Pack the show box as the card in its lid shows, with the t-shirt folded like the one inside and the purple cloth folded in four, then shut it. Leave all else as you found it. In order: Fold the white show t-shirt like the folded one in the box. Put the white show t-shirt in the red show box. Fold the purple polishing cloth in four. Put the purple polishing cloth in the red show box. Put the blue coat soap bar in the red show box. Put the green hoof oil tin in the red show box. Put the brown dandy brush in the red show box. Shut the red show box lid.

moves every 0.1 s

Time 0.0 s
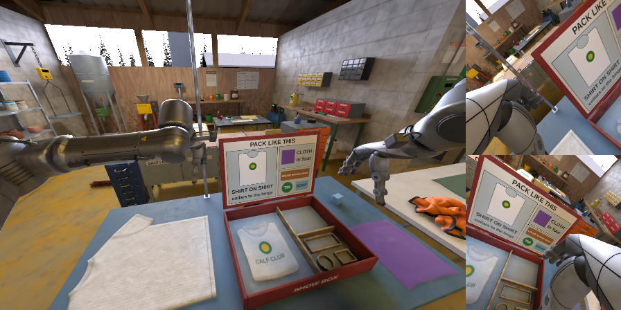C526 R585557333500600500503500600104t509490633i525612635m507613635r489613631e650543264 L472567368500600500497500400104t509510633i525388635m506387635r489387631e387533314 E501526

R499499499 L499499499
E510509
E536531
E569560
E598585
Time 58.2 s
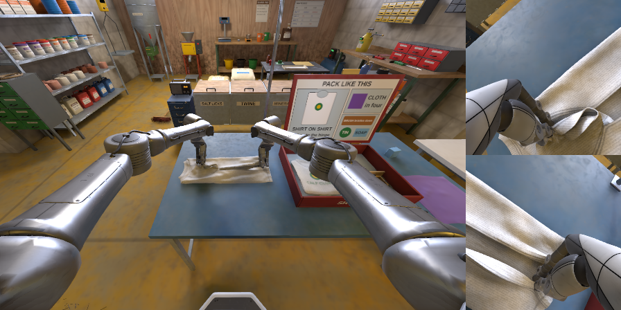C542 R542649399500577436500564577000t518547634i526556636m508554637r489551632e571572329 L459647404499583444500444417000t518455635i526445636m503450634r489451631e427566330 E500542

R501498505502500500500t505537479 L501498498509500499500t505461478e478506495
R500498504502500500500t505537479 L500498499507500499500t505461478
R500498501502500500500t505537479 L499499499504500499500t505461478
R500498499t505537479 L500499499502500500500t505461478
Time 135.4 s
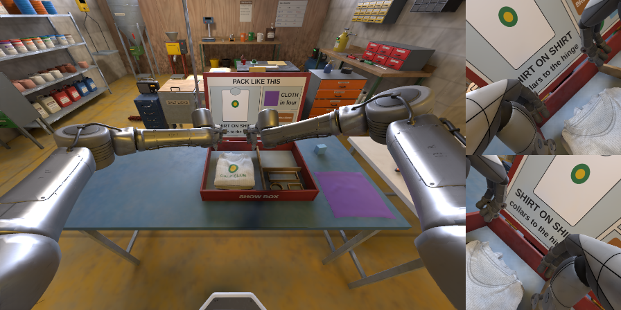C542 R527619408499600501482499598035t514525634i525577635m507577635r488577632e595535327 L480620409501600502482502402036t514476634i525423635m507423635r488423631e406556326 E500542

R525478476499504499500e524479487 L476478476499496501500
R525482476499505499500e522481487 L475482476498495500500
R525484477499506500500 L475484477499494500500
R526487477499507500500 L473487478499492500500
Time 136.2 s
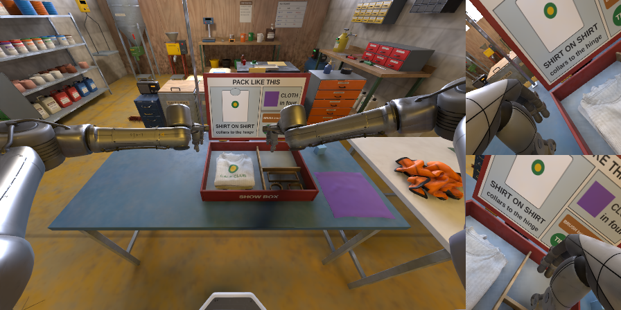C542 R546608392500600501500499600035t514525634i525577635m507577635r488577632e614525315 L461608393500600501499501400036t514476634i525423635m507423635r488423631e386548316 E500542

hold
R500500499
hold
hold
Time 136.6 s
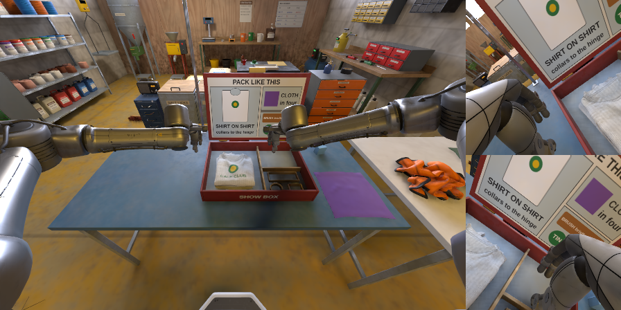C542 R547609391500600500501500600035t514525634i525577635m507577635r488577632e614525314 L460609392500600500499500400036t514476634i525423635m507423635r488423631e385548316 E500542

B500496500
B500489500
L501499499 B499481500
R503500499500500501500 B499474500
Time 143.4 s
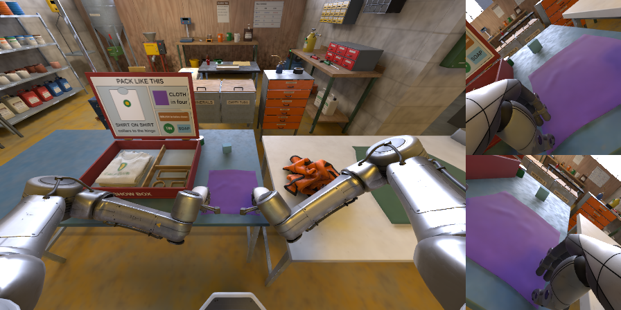C542 R526650338500600502501498600021t515532634i525570635m507569635r488570632e606563320 L471650339500600501499501400022t516468634i525431635m507430635r488430631e384583306 E500542

R500508499e497503501 L500508499
R500506499 L500506499
R500504499 L500504499
L500503499
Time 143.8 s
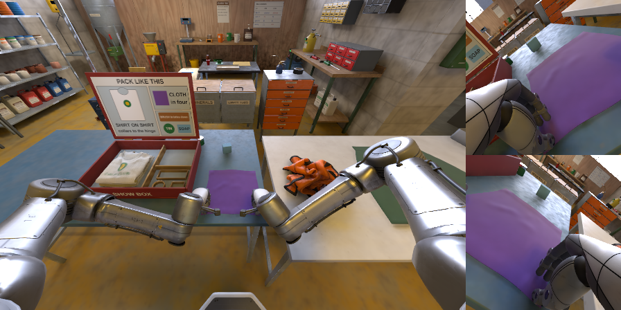C542 R526653338500600502501498600021t516532634i525570635m507569635r488570632e606564320 L471653339500600502499502400021t516468634i525431635m507430635r488430631e384584305 E500542

R500502499
hold
Lt500501501
Lt500501501
Rt500501500i500499500m500499500r500498500 Li500501500m500502500r500502500
R500502500t501504500i500496500m500496500r500494500 L500502500t501497500i500504500m500505500r500505500
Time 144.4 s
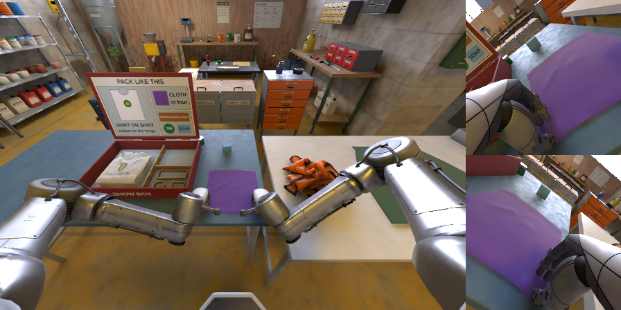C542 R526653338500600502501498600020t516532634i525569635m507569635r489569632e606564321 L471653339500600501499501400020t516467634i525431635m507431635r489431631e384584306 E500542

R500502502 L500502502t501496500r500505500
Ri500496500m500496500r500494500 Lt501495500i500504500m500505500r500505500
R500502503t501504500i500496500m500496500r500494500 L500502503t501495500i500504500m500505500r500505500
R501502503i500496500m500496500r500494500 L500502503t501495500i500504500m500505500r500505500
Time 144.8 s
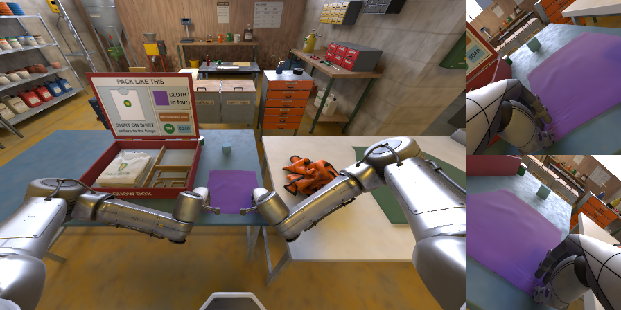C542 R526653339500600501501499600012t516536634i525564635m507563635r489561632e606564321 L471653341500600501499501400010t516464634i525436635m507438635r489438631e384584306 E500542

R501502503t501504500i500495500m500496500r500494500 L500502503t501495500i500505500m500505500r500505500
R501502502t501504500i500495500m500496500r500494500 L500502502t501495500i500505500m500505500r500505500
R500502502t501504500i500495500m500496500r500494500 L500502502t501495500i500505500m500505500r500505500
Rt501505500i500495500m500496500r500495499 Lt501494500i500505500m500505500r500506500
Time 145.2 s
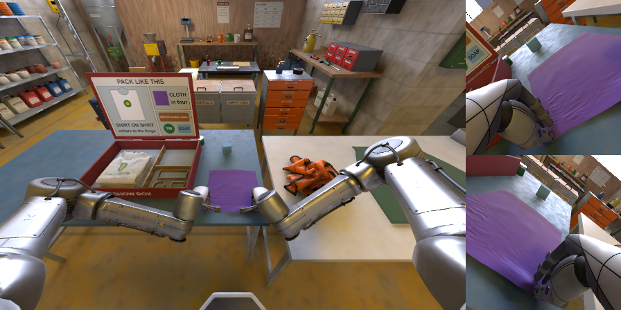C542 R526653340500600502501498600004t516538635i525558636m507559635r488554632e606564321 L471653342500600501499501400000t517459635i525442636m507444635r489444632e385584306 E500542

R501502501t501506500i500494500m500496500 Lt501494500i500505500m500505500r500505500
Rt500501500i500494499m500495500 L500502500t501494500i500505500m500504500
Ri499494498m500495500 Lt501493500i500505499
Rt500503499i499497499m500498500 Lt502482493i498510496m499505497
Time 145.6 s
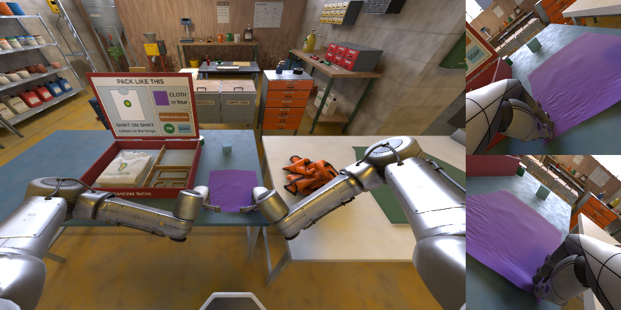C542 R526653341500600502501498600000t517539635i525554635m507553635r489552631e606564321 L471652342500600501499501400000t517457636i526446636m507447636r489448632e385584306 E500542

Rt502518494i497492497m500498498 Lt504467485i495517493m499510495
Rt504532487i496484493m499495496 Lt506457476i493523488m499513492
Rt505539480i495479490m499492495 Lt505459477m499512493
Rt505536480i497478488m499492495 Lt505462478
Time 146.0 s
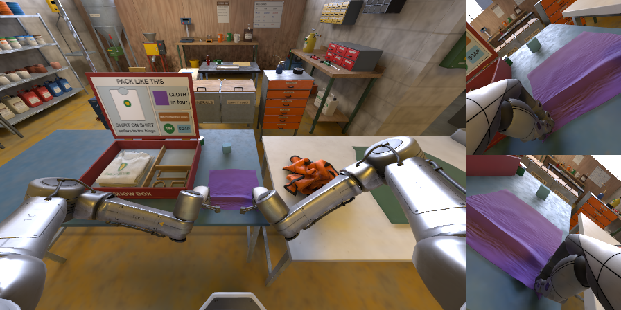C542 R526653341500600502501498600000t518547633i522555636m506551633r489552631e606564321 L471653341500600502499502400000t519449634i527444636m505457630r489448632e385584306 E500542

Rt504535481i499476488 Lt505464479m500504498
Rt504534481 Lt505464479
Rt504532482 Lt505465479
Rt504532482 Lt505464480
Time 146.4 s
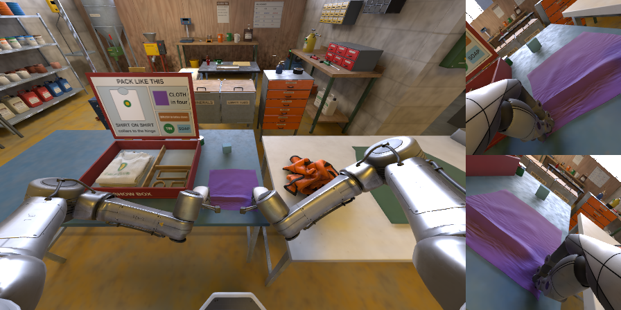C542 R526653341500600502501498600000t518549632i526555636m505548631r489552631e606564321 L471653341500600502499502400000t519449634i526444636m506458630r489448632e384584306 E500542

R499500499t504532482i493477489 L500499500t505464480e502496504
R499493500497499500500t504532482m500496498 L500492501497500500500t505464480
R500485502495499500500t504531482i493476488 L500485502495500500500t504465479
R500479504494500500500t504531482m500496498 L500480504494500500500t504465479
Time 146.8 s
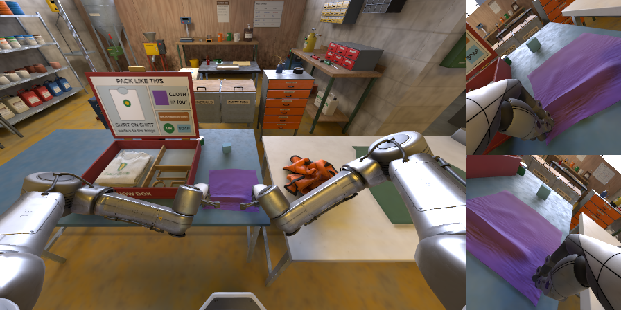C542 R526649341500600497500503600000t519550632i526556636m505548631r489552631e607560320 L471649342500600497499497400000t519448634i527443637m506458631r489448632e384580307 E500542

R500479505494500500500t504531482e499474504 L500480505494500501500t504465479
R500481507494500500500t504531482i493475488 L500481507494500501500t504466480
R500482510494500500500t505521489i495483492m500499500r500504500 L500482509494500500500t499506501i498502499m501488505r500496500
R500482512493500500500t503514493i497487494m500502501 L500483512494500500500
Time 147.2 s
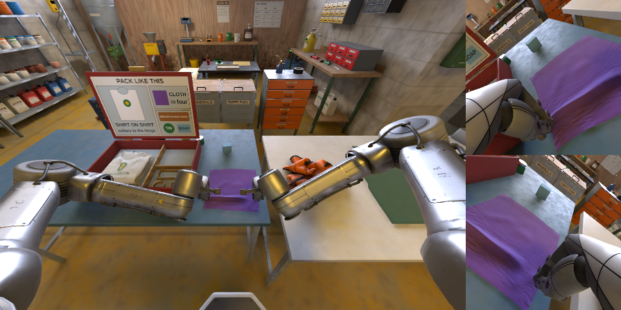C542 R526641344499599488500512599000t519550632i523558637m505547631r488554631e607550321 L471641345500599488499488401000t519450634i526442637m506455631r489446631e384573310 E500542

R500483513493500500500t502508496i499490496m501503502 L500484513494499500500m501489504
R501485515494500500500t500502498i501493497m501504502 L500485515494500500500t499504501i499503499
R501487516494500500500t499496500i499498499m501505503 L500486516494500500500t500500499i499505498m500493503e505480509
R500488518494500500500m500505503 L500487517494500500500t500502500i499504499
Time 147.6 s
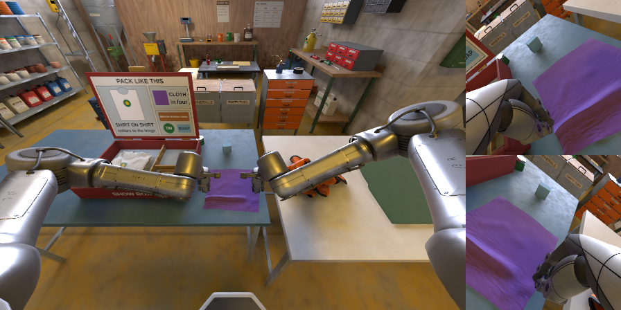C542 R526636350499598480500520598000t518548632i526557636m506549632r488556631e607542322 L471636350500598480500480402000t518451634i526442637m506452632r489444632e385565314 E500542

R500489519494500500500t499497500i499498500 L500489518494500500500
R500491520495500499500 L500492519494500500500t500500499
R500492518495500500500e490487504 L501493518495500500500m500494503
R500495511 L500495511497500500500
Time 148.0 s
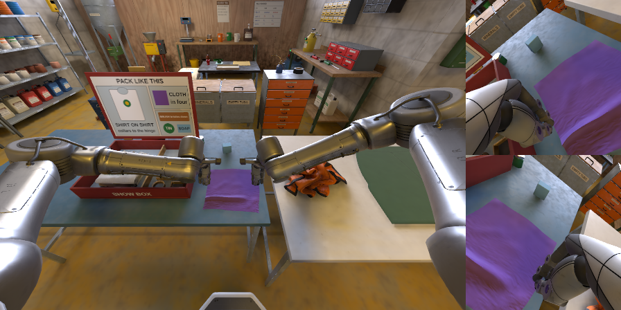C542 R526632358499596471500529596000t518547632i526557637m506550633r488556631e604535323 L471632359500596471500471404000t518452633i526442637m506451632r489444632e388560317 E500542

Rm500505502 L500497503
Ri500498499
hold
Ri500498499
Lm499495503
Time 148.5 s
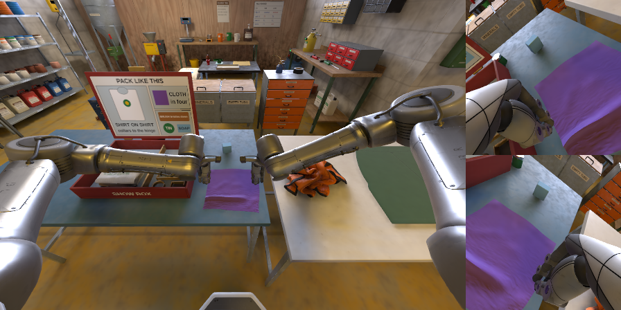C542 R526632358499596471500529596000t518545632i526556636m506554635r488556631e603535323 L471632359500596471500471404000t518452633i526443637m506450633r489444632e389559317 E500542

L500501499
R500500499i499498500 Li500503499
Rt500501500 L500500499
Lt500499499m501500500
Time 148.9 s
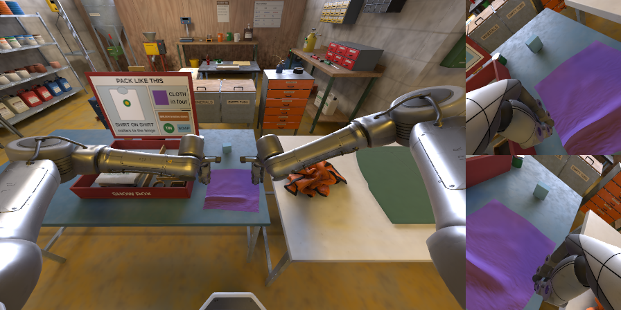C542 R526632358499596471500529596000t518545632i526556636m506554635r488556631e603535323 L471632359500596471500471404000t518453633i526444636m505446635r489444632e389559317 E500542

Rm500499500
hold
R500501497t500499500i500500499m501502500r500502501 L500501498t500501500i500499500m500498500r500498500
R500504494501500500500t498490501i501510501m501509501r500511501 L500504495501500500500t498511501i501490501m500490501r500491500
